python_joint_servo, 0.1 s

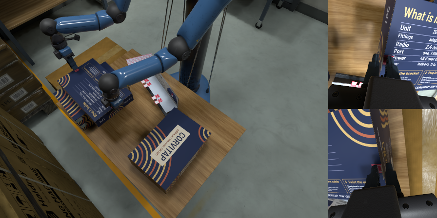R joints 24 23 82 13 -107 -11, 538 -365 862, 5 22 -97, -15 -96 -22, 16. L joints -20 34 63 12 -94 12, 592 -23 861, -3 -21 -98, -16 -96 21, 16. Torso joints 695. Base. Camera 850 471 1694, -40 -31 -86, -59 80 -1
right.servo_j([0.417, 0.393, 1.428, 0.230, -1.861, -0.200])
right.gripper.move(0.016)
left.servo_j([-0.352, 0.595, 1.094, 0.213, -1.645, 0.212])
left.gripper.move(0.016)
torso.move(0.695)
base.move(0.000, 0.000, 0.000)

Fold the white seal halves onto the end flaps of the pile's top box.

right.servo_j([0.416, 0.394, 1.418, 0.229, -1.856, -0.200])
left.servo_j([-0.353, 0.595, 1.086, 0.213, -1.637, 0.212])
